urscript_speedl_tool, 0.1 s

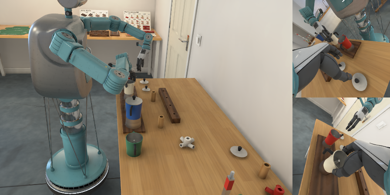R -80 608 1300, 0 100 0, 43 0 90, 59, tips 14 12 124, 21 89 128, 3 84 125. L -10 594 1565, 0 100 0, 30 0 95, 70, tips 16 -4 124, 21 -90 125, 4 -89 125. Base. Camera 1532, 2 48 88, 100 -5 0

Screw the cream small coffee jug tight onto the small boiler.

speedl(in_tool([-0.006, 0.001, 0.000, -0.03, -0.05, 1.96]), a=5) # right
rq_move(137) # right
set_thumb([0.000, 0.000, 0.000]) # right
set_index([0.000, 0.000, 0.000]) # right
set_middle([0.000, 0.000, 0.000]) # right
speedl(in_tool([0.000, 0.000, 0.000, 0.00, 0.00, 0.00]), a=5) # left
rq_move(68) # left
set_thumb([0.000, 0.000, 0.000]) # left
set_index([0.000, 0.000, 0.000]) # left
set_middle([0.000, 0.000, 0.000]) # left
set_base([0.000, 0.000, 0.00])
